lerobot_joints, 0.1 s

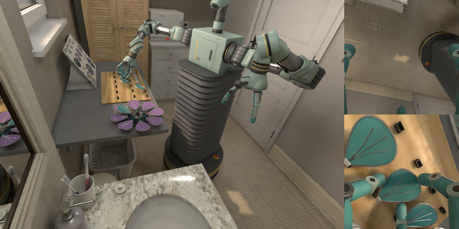R joints 107 79 -124 123 -143 76 -68, 438 -442 63, 38 -15 -91, 12 -97 20, 57, tips 0 -37 147, 31 18 147, -32 18 147. L joints 115 78 -88 104 -141 151 -101, 373 476 276, 0 0 -100, 40 -91 0, 142, tips 0 82 147, 71 -41 147, -71 -41 147. Torso joints 348. Base. Camera 1003 750 645, -55 -60 -58, -78 62 9
{"right_j1.pos": 106.7, "right_j2.pos": 79.4, "right_j3.pos": -124.1, "right_j4.pos": 123.2, "right_j5.pos": -143.1, "right_j6.pos": 76.3, "right_j7.pos": -67.9, "right_grip.pos": 40, "right_thumb_x.pos": 0.0, "right_thumb_y.pos": -36.7, "right_thumb_z.pos": 146.7, "right_index_x.pos": 31.4, "right_index_y.pos": 18.2, "right_index_z.pos": 146.9, "right_middle_x.pos": -32.1, "right_middle_y.pos": 18.1, "right_middle_z.pos": 146.7, "left_j1.pos": 114.7, "left_j2.pos": 78.5, "left_j3.pos": -88.1, "left_j4.pos": 103.9, "left_j5.pos": -140.7, "left_j6.pos": 150.6, "left_j7.pos": -100.6, "left_grip.pos": 100, "left_thumb_x.pos": 0.0, "left_thumb_y.pos": 82.0, "left_thumb_z.pos": 146.6, "left_index_x.pos": 71.1, "left_index_y.pos": -41.1, "left_index_z.pos": 146.5, "left_middle_x.pos": -71.1, "left_middle_y.pos": -41.0, "left_middle_z.pos": 146.5, "t1.pos": 347.5, "forward.pos": 0.0, "left.pos": 0.0, "turn_left.pos": 0.0}

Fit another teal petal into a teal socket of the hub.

{"right_j1.pos": 106.7, "right_j2.pos": 79.4, "right_j3.pos": -124.1, "right_j4.pos": 123.2, "right_j5.pos": -143.1, "right_j6.pos": 76.3, "right_j7.pos": -67.8, "right_grip.pos": 34, "right_thumb_x.pos": 0.0, "right_thumb_y.pos": -32.2, "right_thumb_z.pos": 146.7, "right_index_x.pos": 26.9, "right_index_y.pos": 15.7, "right_index_z.pos": 146.9, "right_middle_x.pos": -27.6, "right_middle_y.pos": 16.1, "right_middle_z.pos": 146.7, "left_j1.pos": 114.7, "left_j2.pos": 78.5, "left_j3.pos": -88.1, "left_j4.pos": 103.9, "left_j5.pos": -140.7, "left_j6.pos": 150.6, "left_j7.pos": -100.6, "left_grip.pos": 100, "left_thumb_x.pos": 0.0, "left_thumb_y.pos": 82.0, "left_thumb_z.pos": 146.6, "left_index_x.pos": 71.1, "left_index_y.pos": -41.1, "left_index_z.pos": 146.5, "left_middle_x.pos": -71.1, "left_middle_y.pos": -41.0, "left_middle_z.pos": 146.5, "t1.pos": 347.5, "forward.pos": -0.2, "left.pos": -0.2, "turn_left.pos": 0.0}
